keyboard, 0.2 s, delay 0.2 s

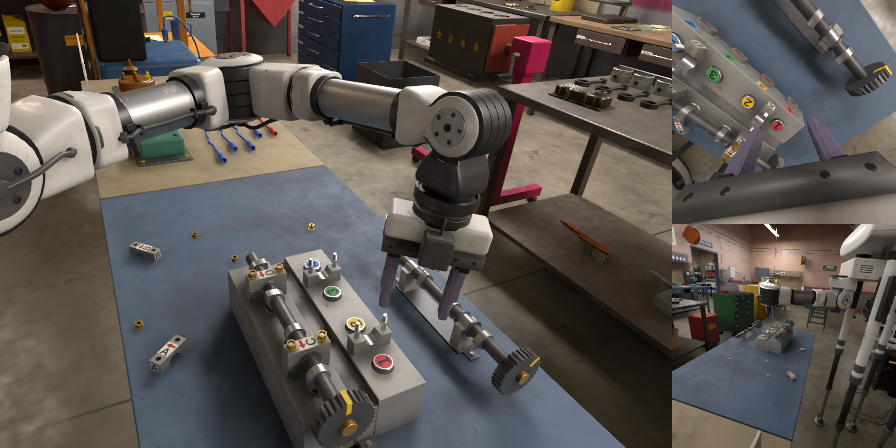R 118 377 443, -10 99 -4, 99 9 -15, 61. Base. Camera 530, 3 52 85, 100 -6 0

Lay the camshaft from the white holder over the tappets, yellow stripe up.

> d20 f3 w18 k3 e9 j2
